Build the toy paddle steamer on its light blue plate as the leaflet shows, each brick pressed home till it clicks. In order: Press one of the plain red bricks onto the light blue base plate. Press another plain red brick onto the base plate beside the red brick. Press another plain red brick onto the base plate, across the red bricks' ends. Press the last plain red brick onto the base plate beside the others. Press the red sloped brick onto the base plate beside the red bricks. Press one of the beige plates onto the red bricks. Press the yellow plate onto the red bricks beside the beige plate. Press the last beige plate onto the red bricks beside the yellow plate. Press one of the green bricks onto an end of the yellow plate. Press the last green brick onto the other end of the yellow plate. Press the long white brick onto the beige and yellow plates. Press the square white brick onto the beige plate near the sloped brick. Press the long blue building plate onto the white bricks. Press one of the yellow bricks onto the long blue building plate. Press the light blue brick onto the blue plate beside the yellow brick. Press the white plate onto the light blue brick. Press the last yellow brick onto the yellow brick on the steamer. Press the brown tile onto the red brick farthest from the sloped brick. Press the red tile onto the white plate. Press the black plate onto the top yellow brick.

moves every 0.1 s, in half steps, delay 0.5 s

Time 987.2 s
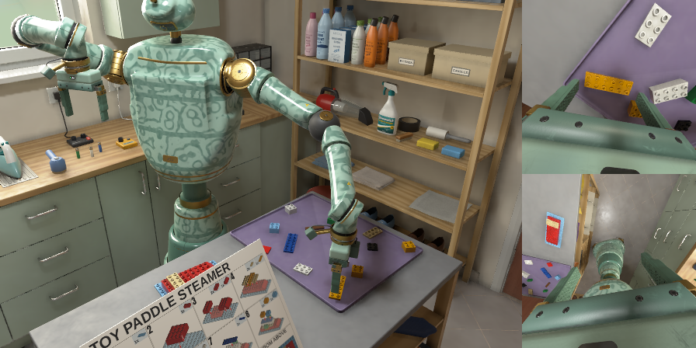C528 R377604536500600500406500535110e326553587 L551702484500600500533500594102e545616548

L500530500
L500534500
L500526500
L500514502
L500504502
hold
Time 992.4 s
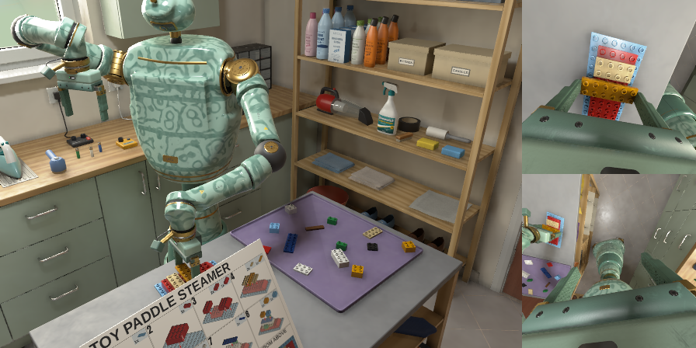C528 R377604536500600500406500535110e326553587 L447703489500600500443500582095e504631528

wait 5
L500498502500502500500
hold
L500502502
L500504500
L500508500
L500510500
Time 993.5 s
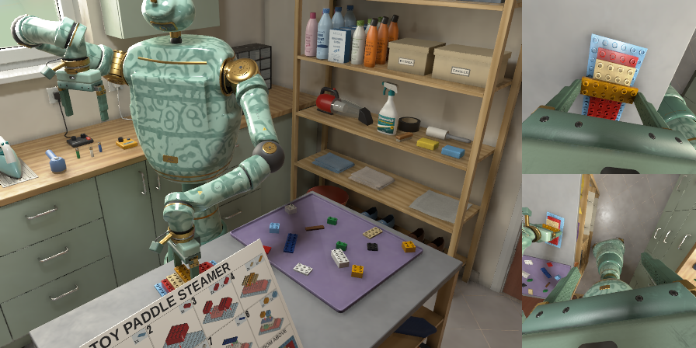C528 R377604536500600500406500535110e326553587 L446704489500600499442501582095e503631528

L500516502
L500520502
L500526502
L500528502
hold
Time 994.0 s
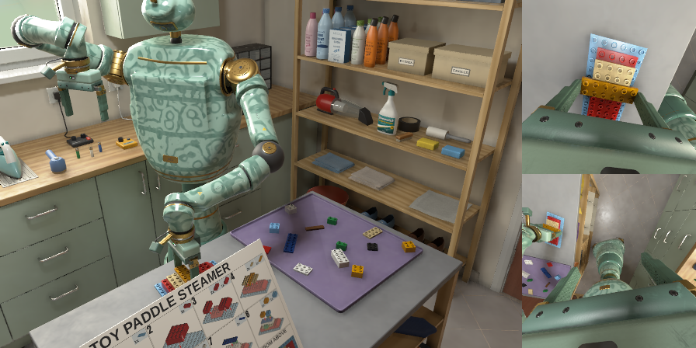C528 R377604536500600500406500535110e326553587 L446705489500600499443501582095e503631528

hold
hold
L502512502
L502502502500500500510
L502500502500500500509
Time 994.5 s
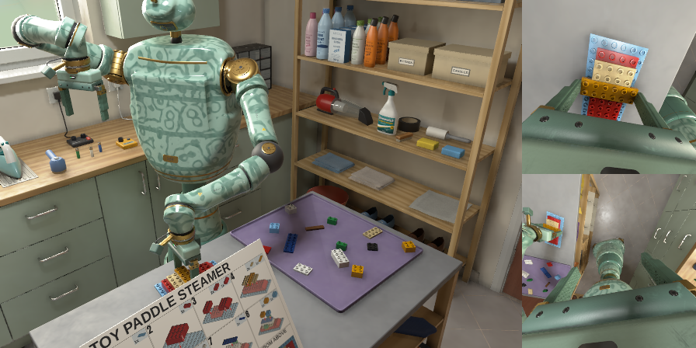C528 R377604537500600500406500535110e326553587 L446706489500600499443501582095e503632529

hold
hold
hold
L500498500
hold
hold
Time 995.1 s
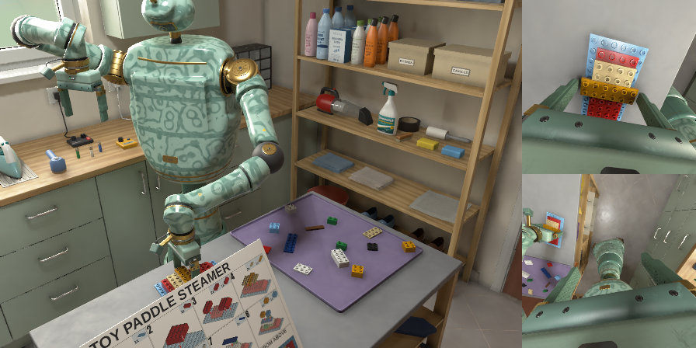C528 R377604536500600500406500535110e326553587 L446706489500600499443501582104e503632529

hold
L506476504
L518458508
L552460521
L590478537502500500460
L615492547502500500460
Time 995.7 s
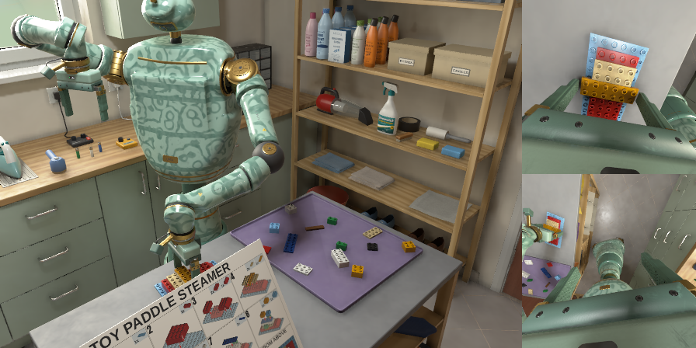C528 R377604536500600500406500535110e326553587 L447706489500600499443501582104e503632529

L621498551502498500460
L621500551502498500483
L623500551
L623500551
L625500553
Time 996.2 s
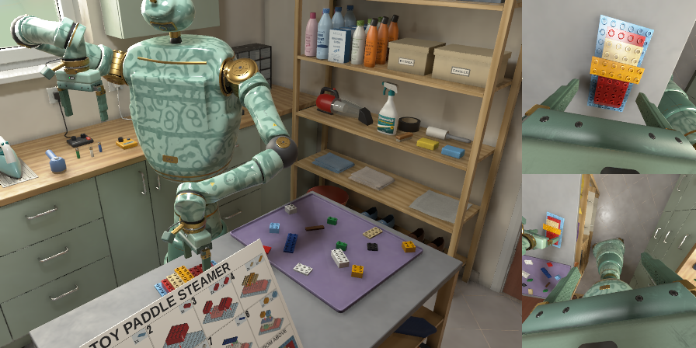C528 R377604536500600500406500535110e326553587 L457699493500600499443501582090e516628531

L623500551500498500500
L623500551
L619500551
L621500551502498500500
L623500551
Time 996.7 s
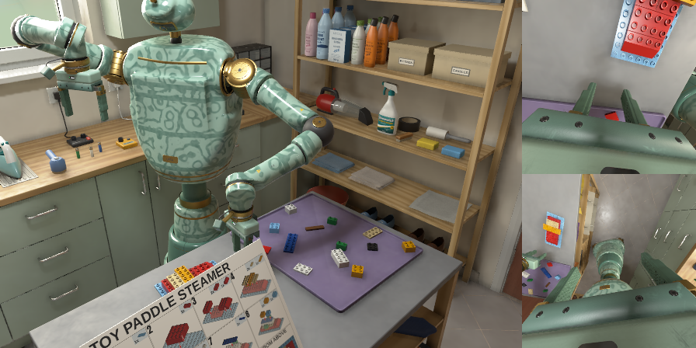C528 R377604536500600500406500535110e326553587 L488698506500600499442501582046e542617545

L623500549
L625500551
L623498551500498500500e510452538
L623498551e506460532
L619498549e504470526
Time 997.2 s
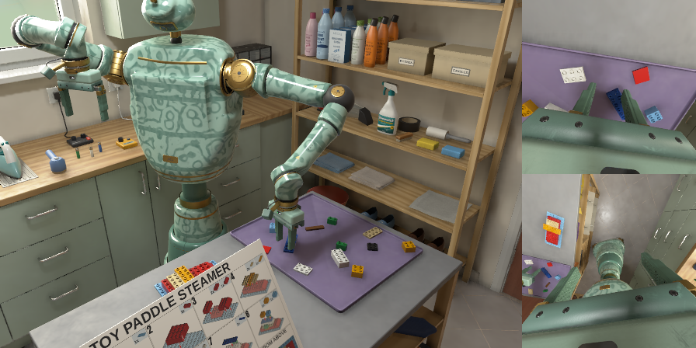C528 R377604536500600500406500535110e326553587 L519698519500600499442500581046e557598561

L619500551500500498500
L619498549
L617500549
L610500545
L584508533
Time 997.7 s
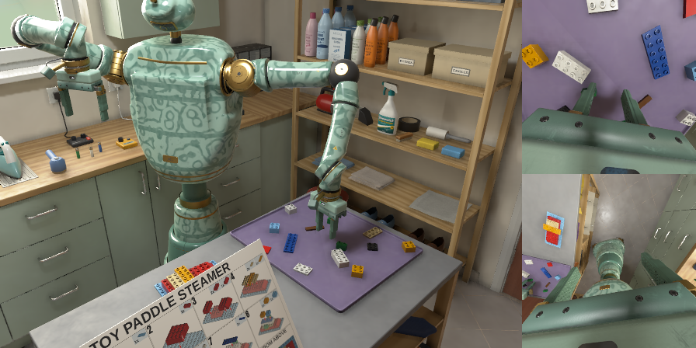C528 R377604536500600500406500535110e326553587 L551698532499600500440500580046e560583571

L558516523
L530518512
L508514504
L500510500
hold
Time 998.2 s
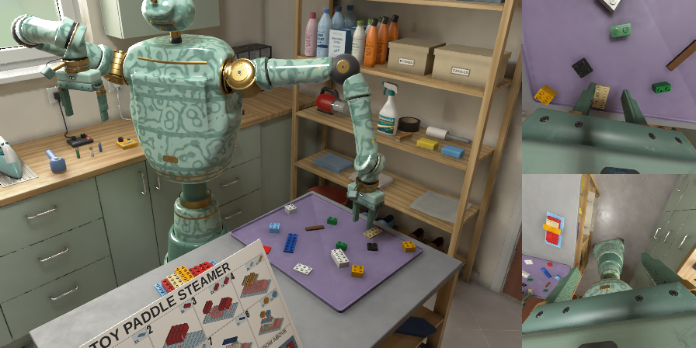C528 R377604536500600500406500535110e326553587 L582698545500600500440500580046e562582577

hold
hold
hold
L500514504
L500528508
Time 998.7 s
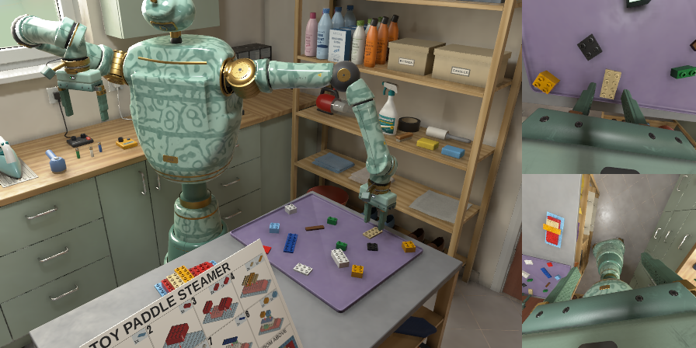C528 R377604536500600500406500535110e326553587 L590702548500600500440500580046e562587576

L500536504
L500532502
L500522500
hold
L500502502
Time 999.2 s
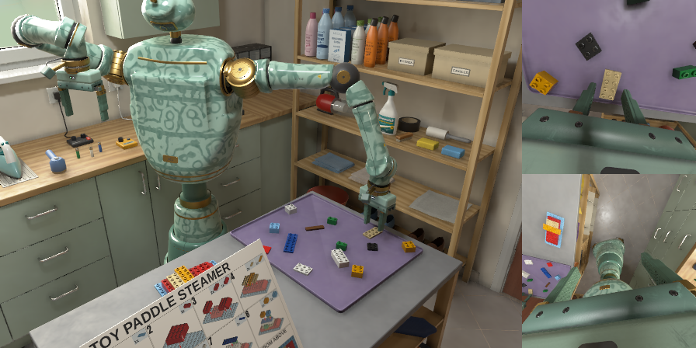C528 R377604536500600500406500535110e326553587 L590704549500600500440500580046e562588575

hold
hold
L500500500
hold
hold
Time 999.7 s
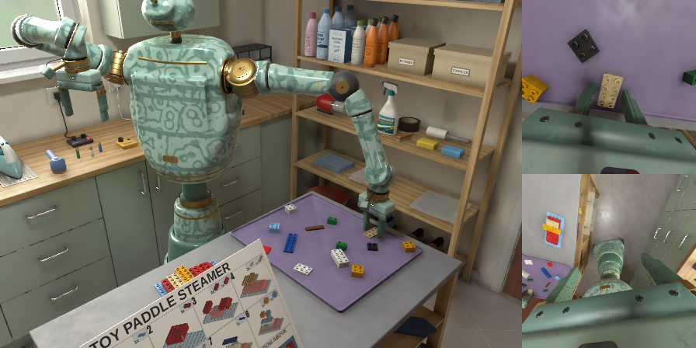C528 R377604536500600500406500535110e326553587 L590710549500600500440500580046e561593571

L500500500500500500486
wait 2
L500498502
L500498502500500500494
hold
L498500500
L490498494
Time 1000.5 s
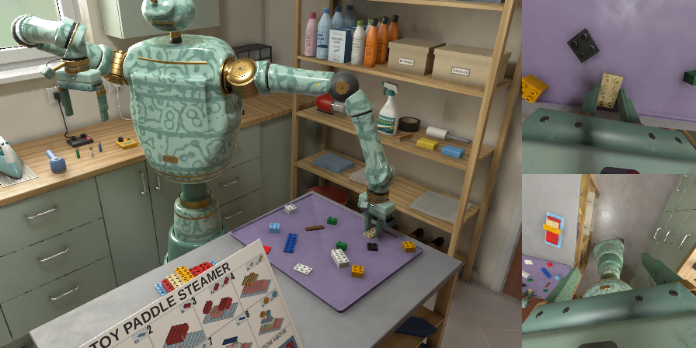C528 R377604536500600500406500535110e326553587 L590710549500600500440500580032e561593571

L484498488
L486498490
L494500496500500500510
L500500500500500500508
L500500500
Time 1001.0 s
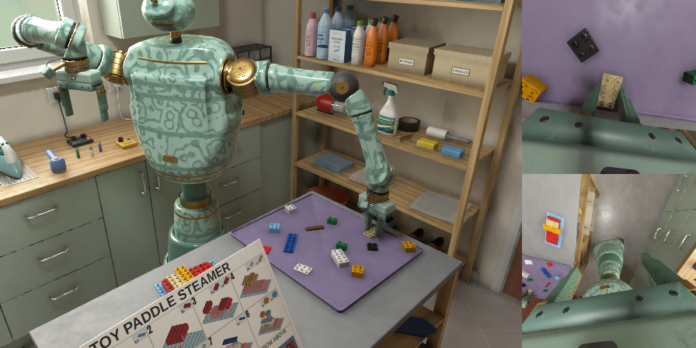C528 R377604536500600500406500535110e326553587 L589710549500600500440500580031e561593571

hold
hold
hold
L500478502
L500456502500498500500
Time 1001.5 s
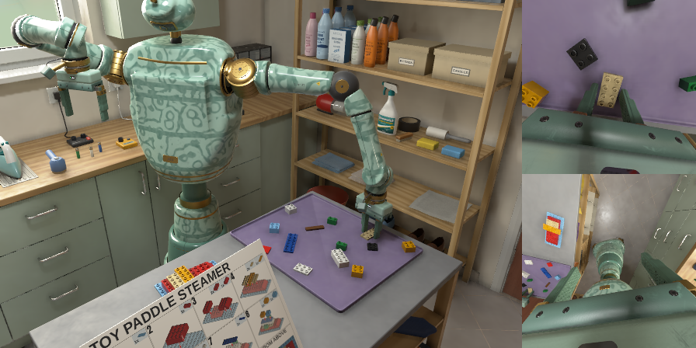C528 R377604536500600500406500535110e326553587 L587710547500600500440500580039e561593571

L500446504500486500500
L498450502500468500532
L498470500500448500500
L500488500500432502500
L500498500500426502500
L500500500500424502500
L498500502500424500500
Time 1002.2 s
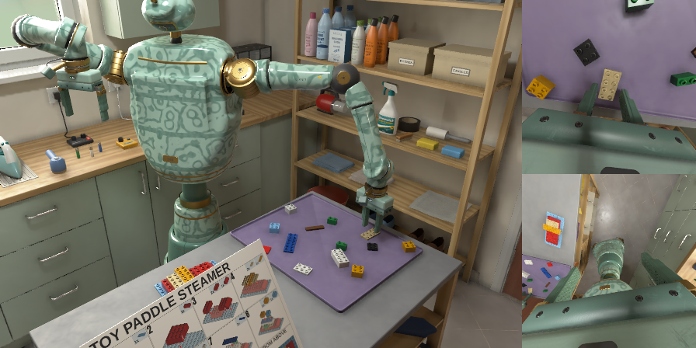C528 R377604536500600500406500535110e326553587 L588703547500600500437500577039e562587575

L500498500500424500500
L500498502500426500500
L500498500500424500500
L500500500500426500500e500500502
L500500502498434502500
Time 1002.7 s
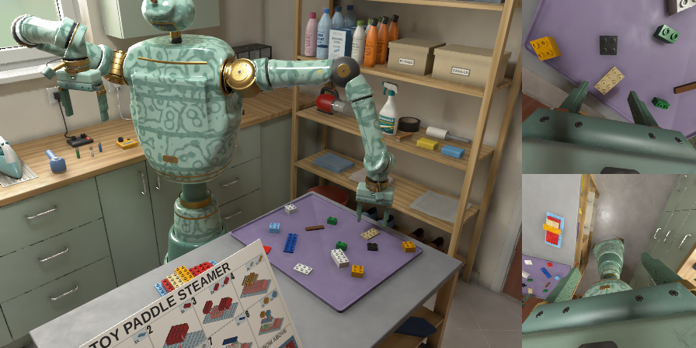C528 R377604536500600500406500535110e326553587 L587699547500600500405500530071e561583575

L500506500498450502500
L500514502500470500500
L498516500
L500514500500496500500
L500508500
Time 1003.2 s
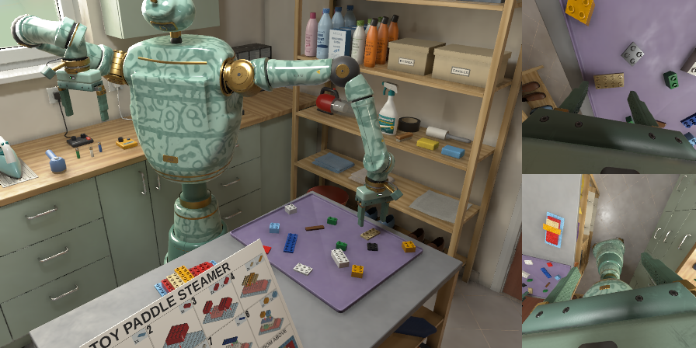C528 R377604536500600500406500535110e326553587 L587699547500600500410500457071e561583574

L500504500
hold
hold
hold
L500514500
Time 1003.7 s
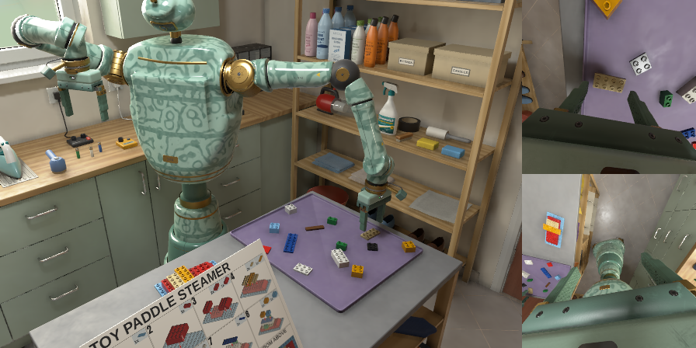C528 R377604536500600500406500535110e326553587 L587702547500600500420500440071e561585572

L500526500
L500532498500502500500
L502530500
L500520500
L498510502
hold
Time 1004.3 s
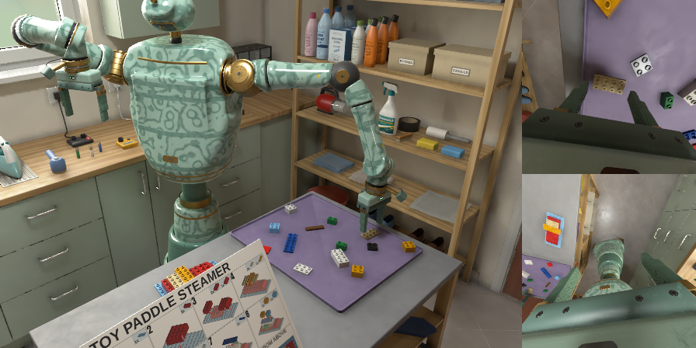C528 R377604536500600500406500535110e326553587 L588703547500600500420500440071e561586572

hold
hold
L500500500500500500493
hold
hold
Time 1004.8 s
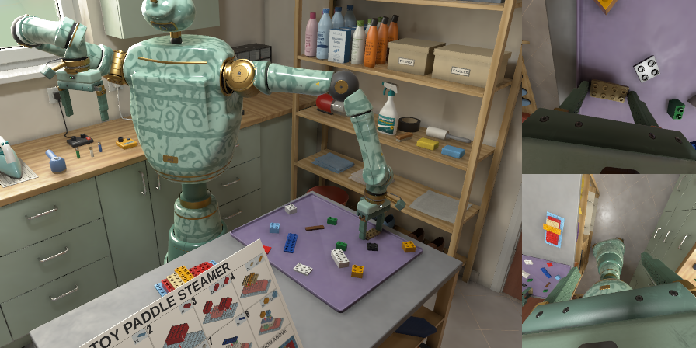C528 R377604536500600500406500535110e326553587 L588710547500600500420500440071e560592569

hold
L500498500500500500489
hold
hold
hold
L500494500
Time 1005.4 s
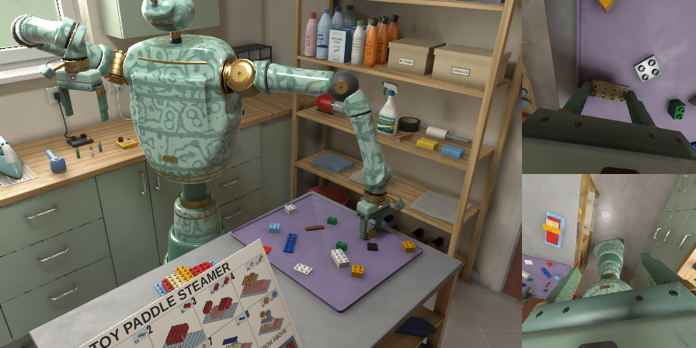C528 R377604536500600500406500535110e326553587 L588710547500600500420500440064e560592569

L500476500
L494458500500502500500
L466452490500512500500
L432456477500524500500
L402472463500532500500
L386488455502538500500
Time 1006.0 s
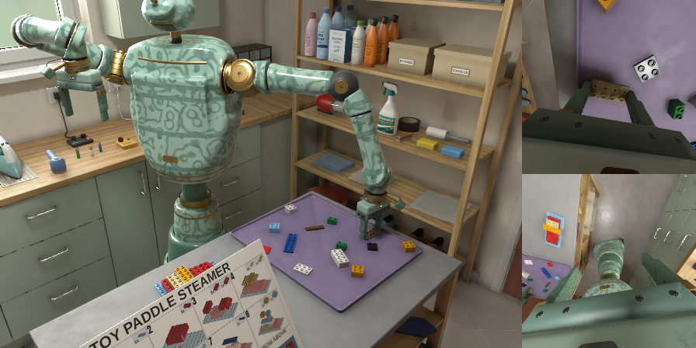C528 R377604536500600500406500535110e326553587 L588710547500600500420500440063e560592569

L381498453502540502500
L379500453500540502500
L379500453500540502500
L384498455500540500500
L379498453500542500500
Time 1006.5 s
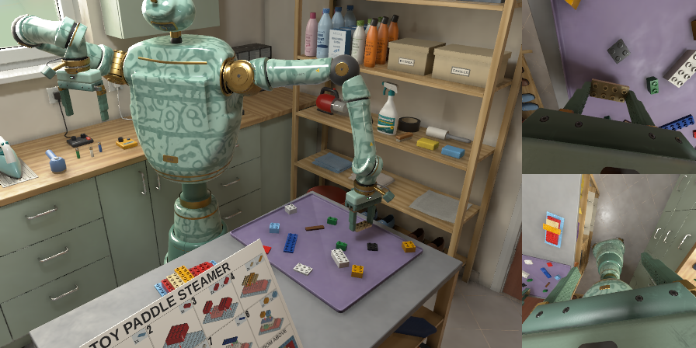C528 R377604536500600500406500535110e326553587 L575699542501600500412500453063e560580571

L379498453498542500500
L381500453500540502500
L381500453500540502500
L382498455500540500500
L382498455500540500500e464590458
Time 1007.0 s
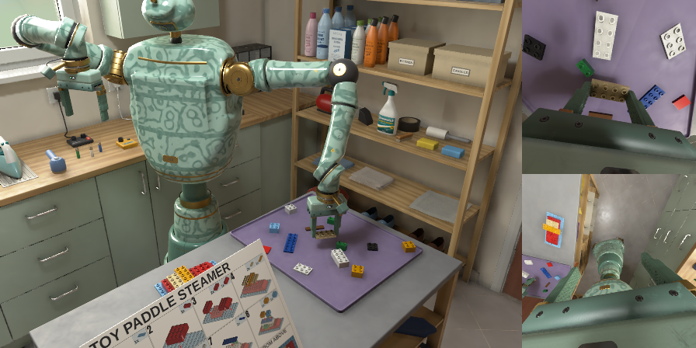C528 R377604536500600500406500535110e326553587 L544699530500600501401500488063e558584566

L381498453500542500500e449588451
L379498453498542500500e437582445
L380498455498542500500
L382498455500540500500
L382498455500540500500
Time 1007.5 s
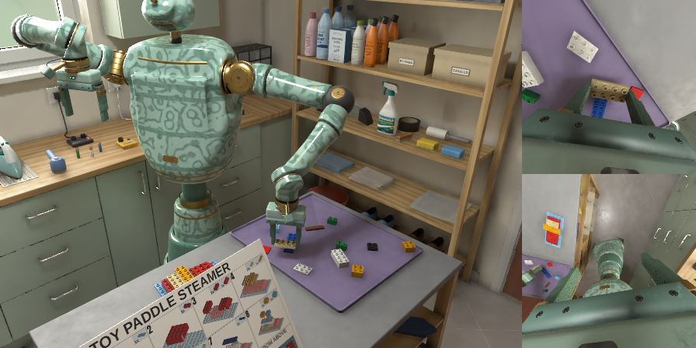C528 R377604536500600500406500535110e326553587 L513699518500600500403500525063e555604560

L382498455498540500500
L388500457498538500500
L400506463498532500500
L428516473498522500500
L458524480498514502500
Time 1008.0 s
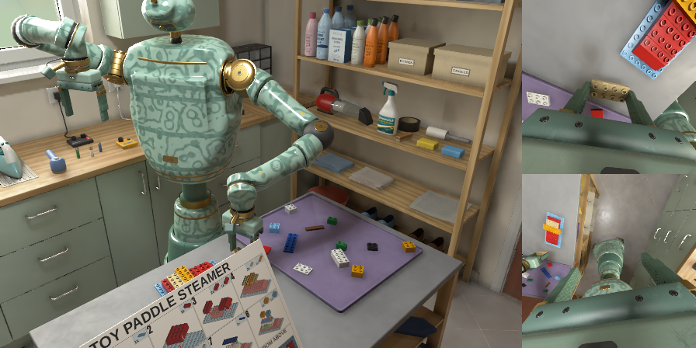C528 R377604536500600500406500535110e326553587 L479699504500600501421500562063e533627542

L484520492
L496512498
L500504502500500500500
hold
hold
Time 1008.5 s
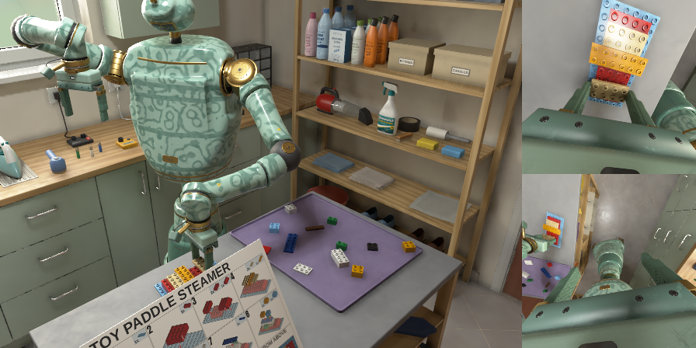C528 R377604536500600500406500535110e326553587 L456701495501600500441500580063e514634534

L502500500
hold
hold
L498500500
hold
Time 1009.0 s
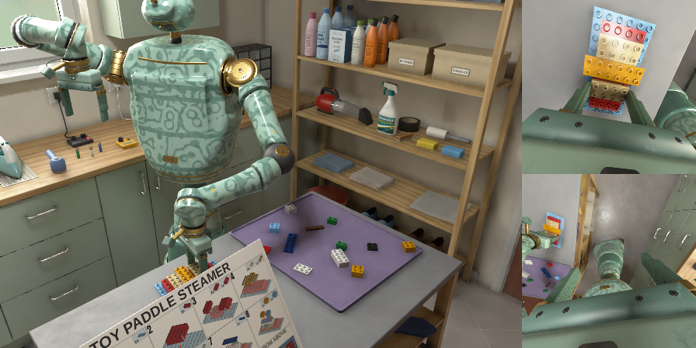C528 R377604536500600500406500535110e326553587 L453704494500600500443500582063e511636534

L498500498
hold
hold
hold
hold
hold
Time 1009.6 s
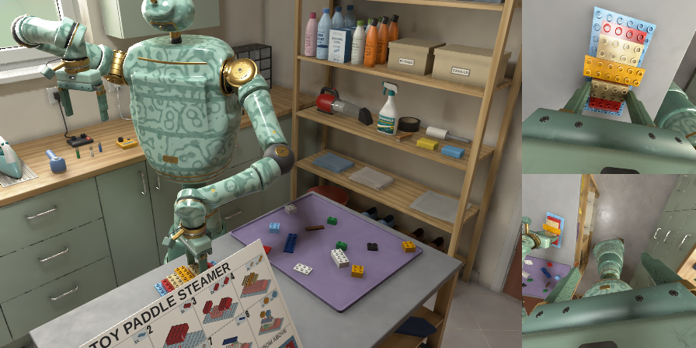C528 R377604536500600500406500535110e326553587 L453704494500600500443500582063e511636534

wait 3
L500500502
L498502502
L498504502
L500506502
L500508502
L500510502
L500514502
L502518502
L502520502
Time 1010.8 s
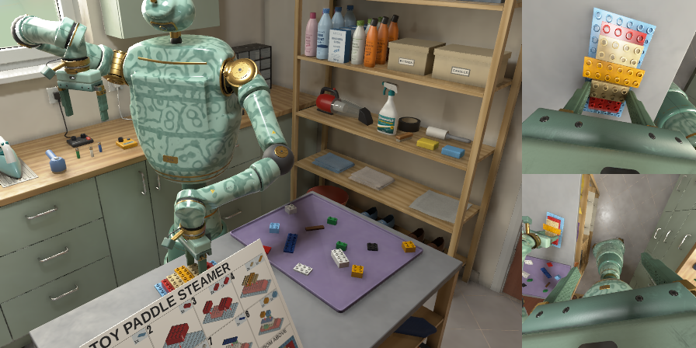C528 R377604536500600500406500535110e326553587 L453705493500600500443500582063e511636534

L502524502
L500526502
L502526502
hold
L502526502
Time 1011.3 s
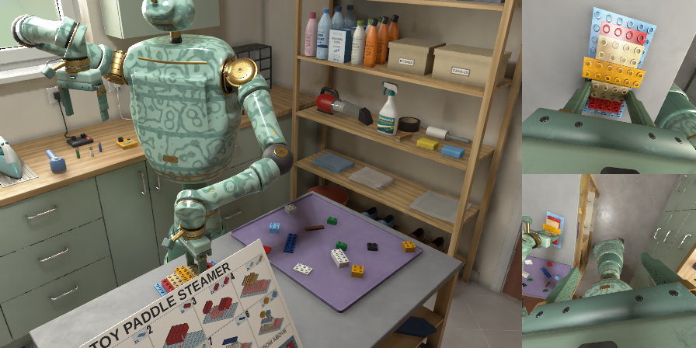C528 R377604537500600500406500535110e326553587 L453705493500600499443500582063e510636534

hold
hold
L502512502
L502502502502500500510
L502500502502500500506
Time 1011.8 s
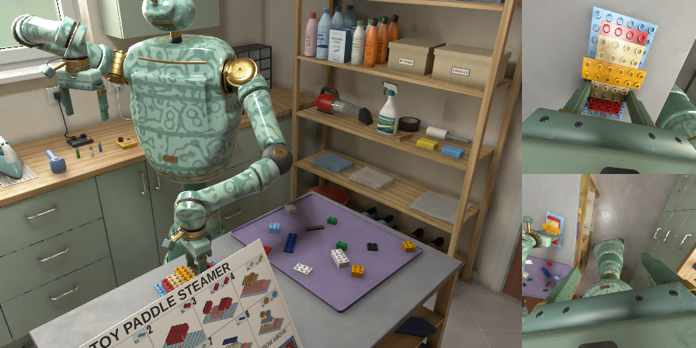C528 R377604537500600500406500535110e326553587 L453706493500600499443501582063e510637534

hold
hold
L500498502
hold
hold
L506476502
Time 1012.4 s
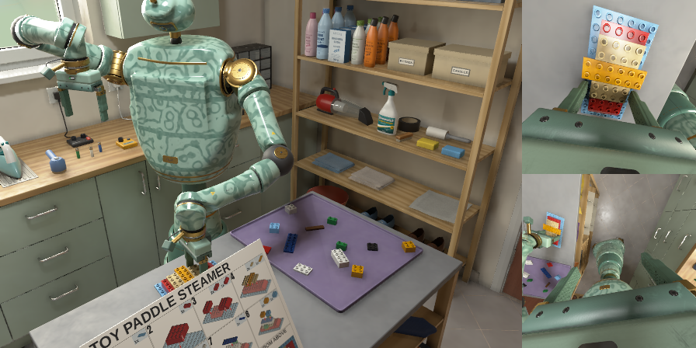C528 R377604536500600500406500535110e326553587 L453706493500600500443500582069e510637534

L518456506500498500500
L554458517500494500500
L592476531500490500477
L616490539500486500500
L624496541500486500500
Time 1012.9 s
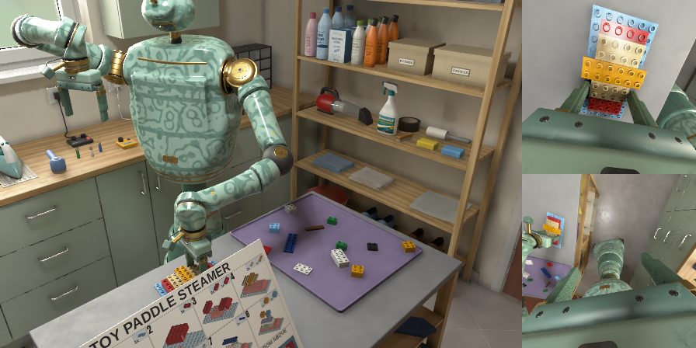C528 R377604536500600500406500535110e326553587 L453706494500600500443500582069e510637534

L624500543502486500500
L626500543502486500500
L626500543500484500500
L626500541500484500500
L624500541500486500500
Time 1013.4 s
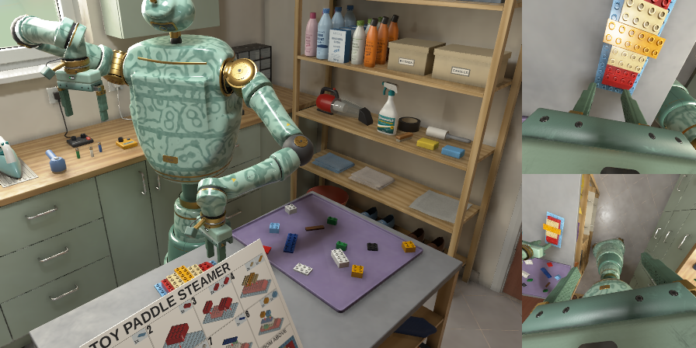C528 R377604536500600500406500535110e326553587 L470698499500600499438500578046e528630539

L624500541500486500500
L624500541502486500500
L626500543502486500500
L626498541500486500500
L624498541500486498500
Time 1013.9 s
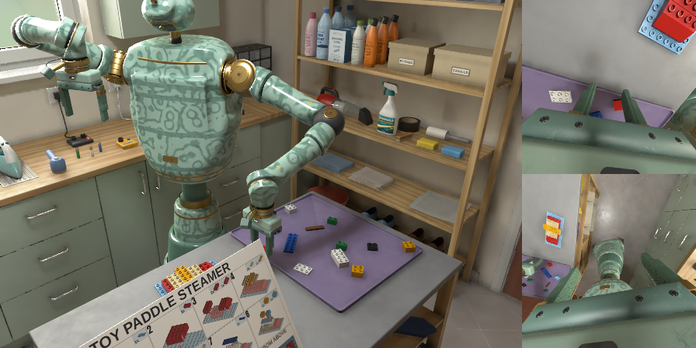C528 R377604536500600500406500535110e326553587 L502698510500600499428500569046e550613554

L620500541500488498500
L612502539500490500500
L588510529500490500500
L562518519500492498500
L530520510
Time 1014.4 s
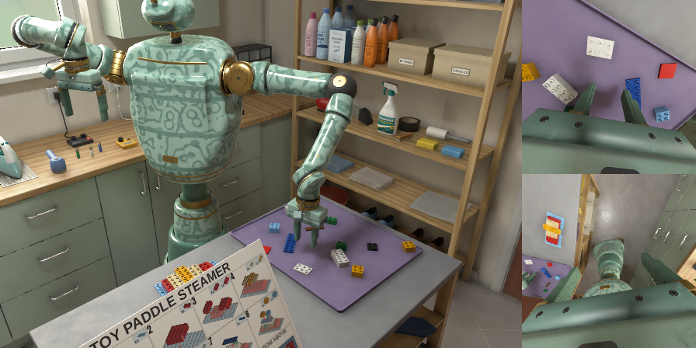C528 R377604536500600500406500535110e326553587 L535698521499600500420499560046e558591564

L508514504
L500508502500500500500
L500504502
hold
hold
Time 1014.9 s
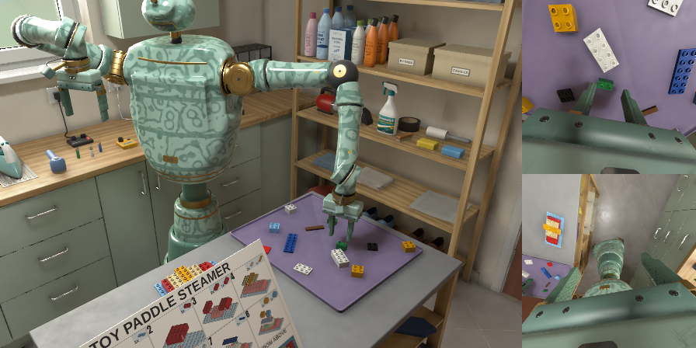C528 R377604536500600500406500535110e326553587 L560700529500600500414500552046e559584566

hold
L498510498500502500500
L496520496
L496526496500502500500
L500524498
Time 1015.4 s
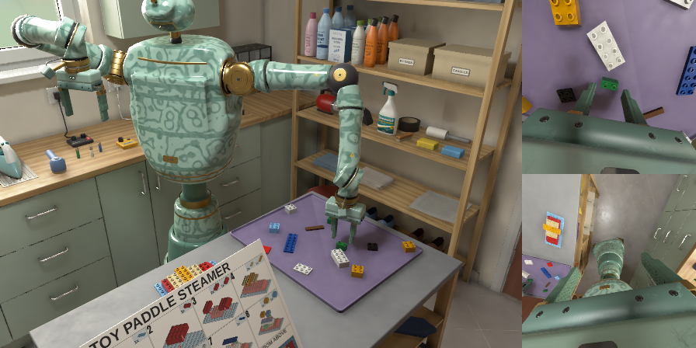C528 R377604536500600500406500535110e326553587 L561703530500600500414500551046e559586566

L500516500
L500506500
L500502500
hold
hold
hold
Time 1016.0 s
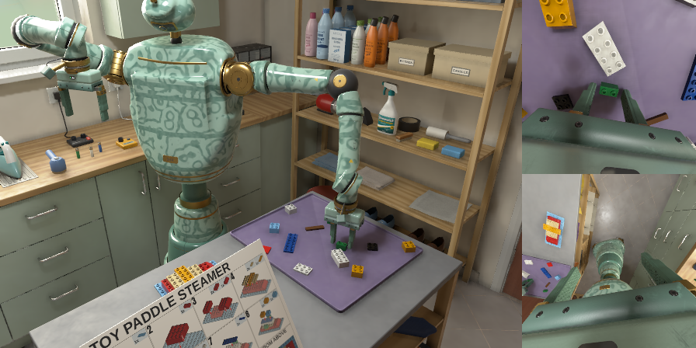C528 R377604536500600500406500535110e326553587 L561707529500600500415500552046e559591565

L500500502500500500475
hold
hold
hold
L498498500
L498494500
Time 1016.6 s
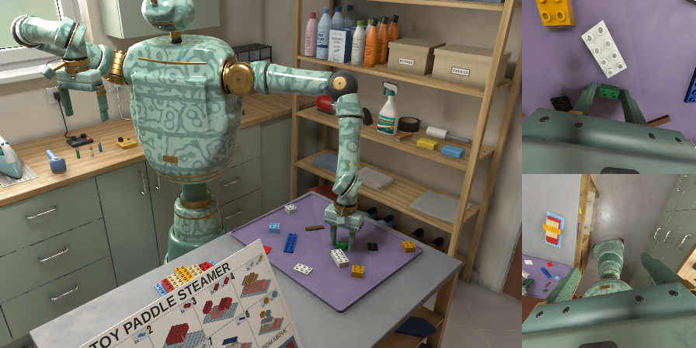C528 R377604536500600500406500535110e326553587 L561708529500600500415500552046e559592565

L500482500
L500464500
L480454494500494500500
L442452487500484500500
L406464477500474502500
L386482471500468502500
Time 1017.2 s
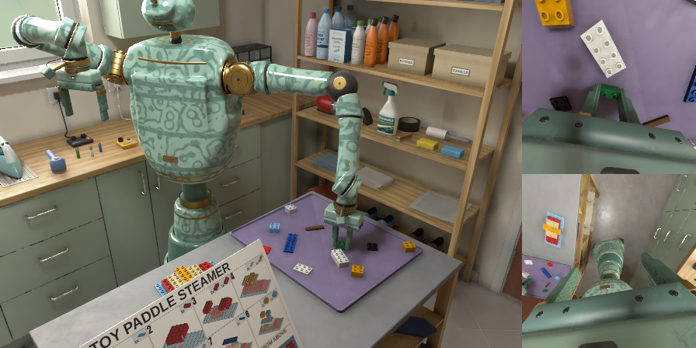C528 R377604536500600500406500535110e326553587 L561708529500600500415500552031e559591565

L374494467502466502500
L374498467502466500500
L374498467500464500500
L372498467500464500500
L374498467500464500500
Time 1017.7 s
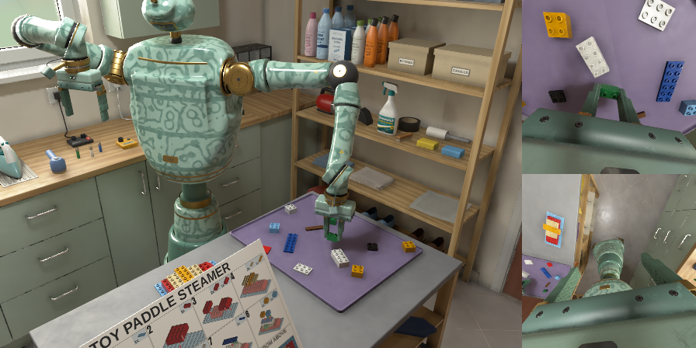C528 R377604536500600500406500535110e326553587 L550698526500600500410500543031e558584566

L374498467500464500500e460592458
L372498467500464500500
L372496467500466500500
L374496469500466500500
L372498469500464500500
